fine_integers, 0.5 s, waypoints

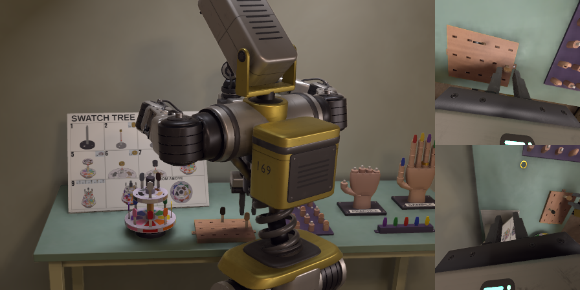R 500 -260 232, 0 0 -100, -98 20 0, 24. L 263 -150 74, 15 -8 -99, -50 -87 0, 24. Base. Camera -931 851 774, 76 -57 -31, -59 -81 3
49969,-25990,23214,19841,-24318,24,2381,26270,-14987,7365,29852,-7951,2599,2381,0,0,0

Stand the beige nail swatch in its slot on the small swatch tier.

49976,-25982,23191,19842,-24320,19,2381,26276,-14963,5377,29832,-7932,2600,2381,-9,0,-1
